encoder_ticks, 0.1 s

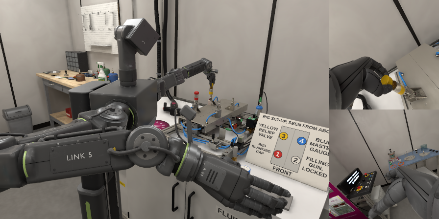R joints 75 113 -62 127 76 -31 103, 454 -409 404, 67 60 -43, 67 -74 0, 81, tips 13 -10 103, 18 89 104, 3 90 105, -11 90 102, -24 88 86. L joints 93 83 -72 33 55 -59 23, 342 868 288, 4 15 -99, -31 -94 -15, 20, tips 13 -20 104, 19 -52 106, 5 -54 105, -8 -36 47, -18 -35 43. Torso joints 774. Base. Camera 370 -769 650, -21 92 -33, 97 23 0
2904,3330,1341,3493,2914,1696,3216,81,13,-10,103,18,89,104,3,90,105,-11,90,102,-24,88,86,3108,2991,1234,2426,2670,1376,2312,20,13,-20,104,19,-52,106,5,-54,105,-8,-36,47,-18,-35,43,774,0,0,2048

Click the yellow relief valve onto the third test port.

2904,3331,1340,3493,2914,1697,3216,81,13,-10,103,18,89,104,3,90,105,-11,90,102,-24,88,86,3092,2997,1230,2435,2684,1383,2320,5,15,-39,99,18,-41,102,5,-45,102,-8,-36,47,-18,-34,43,775,0,0,2048
